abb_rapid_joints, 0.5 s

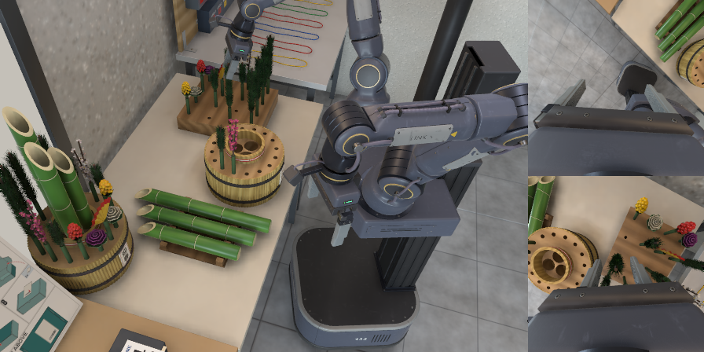R joints 21 15 17 104 -26 45 -3, 486 -293 279, 30 5 -95, 17 -99 0, 52. L joints -23 -15 -31 95 -28 93 5, 296 403 433, 3 1 -100, 26 -97 0, 110. Torso joints 526. Base. Camera 465 936 1142, -6 -67 -74, -100 5 3
T_ROB_R: MoveAbsJ [21.1,14.9,16.7,103.6,-26.4,45.1,-2.6], vmax, fine, tool0;
T_ROB_R: g_MoveTo 51.8;
T_ROB_L: MoveAbsJ [-23.4,-14.7,-31.3,94.9,-27.7,92.5,4.6], vmax, fine, tool0;
T_ROB_L: g_MoveTo 110.0;
Set_torso [525.6];
Set_base [0.0,0.0,0.0];

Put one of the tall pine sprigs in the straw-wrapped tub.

T_ROB_R: MoveAbsJ [21.3,14.8,16.7,103.6,-26.3,45.1,-2.8], vmax, fine, tool0;
T_ROB_R: g_MoveTo 26.8;
Set_base [0.1,0.0,0.0];
